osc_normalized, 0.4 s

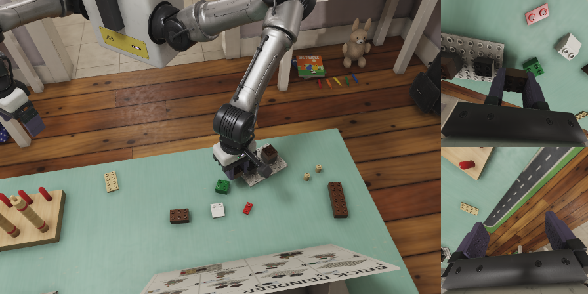R 542 94 195, 0 0 -100, 0 -100 0, 94. L 331 579 64, 1 0 -100, 89 -46 1, 30. Base. Camera 775 846 805, -51 -36 -78, -52 85 -5

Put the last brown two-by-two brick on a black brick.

[0.000, 0.000, 0.000, 0.000, 0.000, 0.000, -1.00, -0.282, 0.074, -0.076, 0.000, 0.000, 0.000, 1.00, 0.000, 0.000, 0.000]
